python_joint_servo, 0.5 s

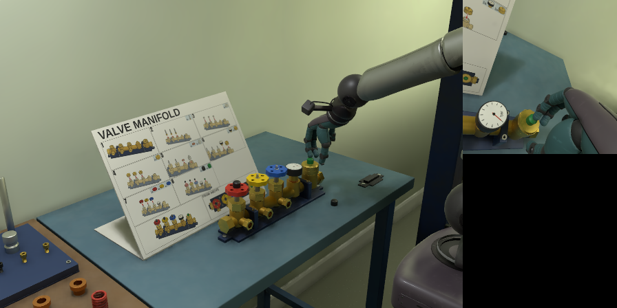R joints -15 -1 -17 119 -30 29 46, 477 -49 120, 3 0 -100, 90 -44 2, 30, tips 15 24 124, 24 70 125, 6 69 125, -10 40 66, -22 40 59. Torso joints 605. Base. Camera -217 966 632, 65 -65 -38, -71 -70 -1
arm.servo_j([-0.254, -0.012, -0.298, 2.077, -0.519, 0.503, 0.801])
arm.gripper.move(0.030)
arm.move_thumb(0.015, 0.024, 0.124)
arm.move_index(0.024, 0.070, 0.125)
arm.move_middle(0.006, 0.069, 0.125)
arm.move_ring(-0.010, 0.040, 0.066)
arm.move_little(-0.022, 0.040, 0.059)
torso.move(0.605)
base.move(0.000, 0.000, 0.000)

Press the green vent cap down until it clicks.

arm.servo_j([-0.256, -0.019, -0.295, 2.065, -0.490, 0.544, 0.767])
arm.move_index(0.024, 0.069, 0.125)
arm.move_middle(0.006, 0.070, 0.125)
arm.move_little(-0.021, 0.039, 0.060)
torso.move(0.604)
